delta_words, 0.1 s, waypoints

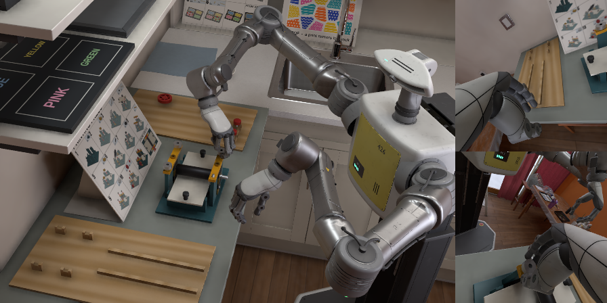R 44 1093 1463, 0 100 0, 56 0 -83, 26, tips 15 29 134, 25 72 135, 6 71 135, -11 46 61. L 119 1052 1136, 0 100 1, 96 0 30, 30, tips 15 -28 134, 25 -74 135, 7 -73 135, -11 -74 131. Base. Camera 1235, 4 60 80, 100 -6 0

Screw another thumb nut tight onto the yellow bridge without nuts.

R near 1 ccw 26 open 2t500499500i500501500m500502500r500499502 L right 0 tipaway 0 open 1t500500500i499499500m500501500r500500500 B500500500
